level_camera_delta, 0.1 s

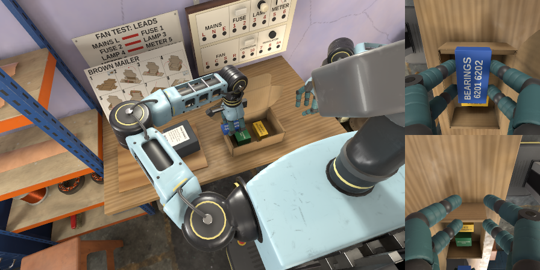R 304 645 533, -20 98 -6, 29 0 -96, 26, tips 19 -21 131, 19 21 131, -19 22 131, -19 -22 131. L 31 654 479, -1 100 -1, -28 0 96, 35, tips 19 26 130, 19 -25 130, -19 -25 131, -19 26 131. Base. Camera 1559, -10 82 56, 99 12 0

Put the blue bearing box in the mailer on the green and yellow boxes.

R500500500500500500501i500501500m500500500r500500500 L561509519501500499485t500491498i500514497m500515496r500486496 B500500500
